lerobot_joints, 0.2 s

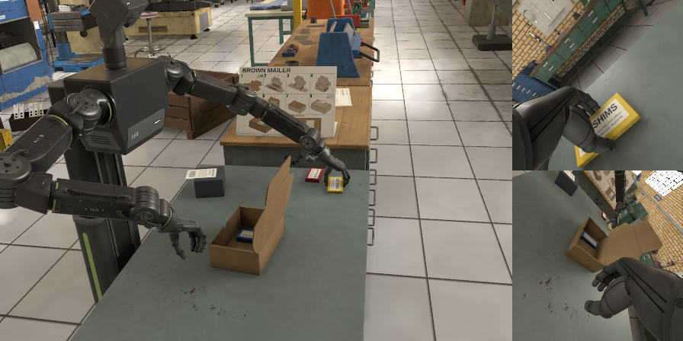R joints 51 83 -76 119 97 -38 -55, 399 -274 172, 16 -5 -99, 25 97 0, 25, tips 12 20 105, 18 58 105, 3 58 105, -11 58 102, -23 60 92. L joints 48 49 -75 45 76 -22 10, 580 490 14, 0 1 -100, -98 -19 0, 50, tips 13 -6 105, 17 -68 105, 3 -68 105, -10 -68 102, -23 -66 91. Torso joints 829. Base. Camera 1020 -1177 900, -38 82 -43, 92 39 -6
{"right_j1.pos": 51.1, "right_j2.pos": 83.0, "right_j3.pos": -76.3, "right_j4.pos": 119.3, "right_j5.pos": 97.0, "right_j6.pos": -37.7, "right_j7.pos": -54.6, "right_grip.pos": 31, "right_thumb_x.pos": 12.5, "right_thumb_y.pos": 20.3, "right_thumb_z.pos": 104.5, "right_index_x.pos": 17.8, "right_index_y.pos": 57.9, "right_index_z.pos": 105.3, "right_middle_x.pos": 3.2, "right_middle_y.pos": 57.9, "right_middle_z.pos": 105.3, "right_ring_x.pos": -10.9, "right_ring_y.pos": 58.0, "right_ring_z.pos": 102.4, "right_little_x.pos": -22.9, "right_little_y.pos": 59.7, "right_little_z.pos": 92.0, "left_j1.pos": 47.8, "left_j2.pos": 49.4, "left_j3.pos": -74.9, "left_j4.pos": 44.5, "left_j5.pos": 76.3, "left_j6.pos": -21.7, "left_j7.pos": 9.8, "left_grip.pos": 62, "left_thumb_x.pos": 13.0, "left_thumb_y.pos": -5.7, "left_thumb_z.pos": 104.6, "left_index_x.pos": 17.4, "left_index_y.pos": -68.4, "left_index_z.pos": 105.5, "left_middle_x.pos": 3.5, "left_middle_y.pos": -68.3, "left_middle_z.pos": 105.2, "left_ring_x.pos": -10.5, "left_ring_y.pos": -67.7, "left_ring_z.pos": 102.2, "left_little_x.pos": -23.0, "left_little_y.pos": -65.5, "left_little_z.pos": 91.4, "t1.pos": 829.5, "forward.pos": 0.0, "left.pos": 0.0, "turn_left.pos": 0.0}

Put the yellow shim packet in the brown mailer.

{"right_j1.pos": 51.1, "right_j2.pos": 83.0, "right_j3.pos": -76.3, "right_j4.pos": 119.4, "right_j5.pos": 97.0, "right_j6.pos": -37.6, "right_j7.pos": -54.6, "right_grip.pos": 31, "right_thumb_x.pos": 12.5, "right_thumb_y.pos": 20.4, "right_thumb_z.pos": 104.5, "right_index_x.pos": 17.8, "right_index_y.pos": 57.8, "right_index_z.pos": 105.3, "right_middle_x.pos": 3.2, "right_middle_y.pos": 58.7, "right_middle_z.pos": 104.5, "right_ring_x.pos": -10.9, "right_ring_y.pos": 58.2, "right_ring_z.pos": 102.5, "right_little_x.pos": -23.1, "right_little_y.pos": 59.0, "right_little_z.pos": 92.0, "left_j1.pos": 49.0, "left_j2.pos": 52.8, "left_j3.pos": -75.5, "left_j4.pos": 50.5, "left_j5.pos": 71.5, "left_j6.pos": -23.8, "left_j7.pos": 16.0, "left_grip.pos": 43, "left_thumb_x.pos": 13.9, "left_thumb_y.pos": -28.2, "left_thumb_z.pos": 101.5, "left_index_x.pos": 17.4, "left_index_y.pos": -56.2, "left_index_z.pos": 103.4, "left_middle_x.pos": 3.5, "left_middle_y.pos": -61.2, "left_middle_z.pos": 104.1, "left_ring_x.pos": -10.3, "left_ring_y.pos": -64.0, "left_ring_z.pos": 101.7, "left_little_x.pos": -23.0, "left_little_y.pos": -63.5, "left_little_z.pos": 91.4, "t1.pos": 829.5, "forward.pos": -0.1, "left.pos": 0.0, "turn_left.pos": 0.0}
